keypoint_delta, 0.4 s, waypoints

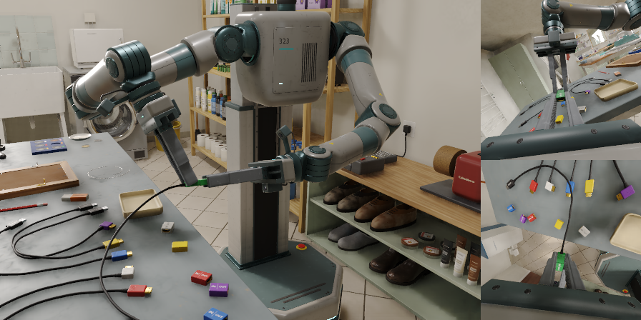R -108 298 796, 43 89 -15, -39 33 86, 19. L -64 309 812, -91 0 -42, -40 31 86, 21. Camera 418, 0 31 95, 100 1 0

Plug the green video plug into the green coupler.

R498500501496505518511492486 L499499502507494482491507518
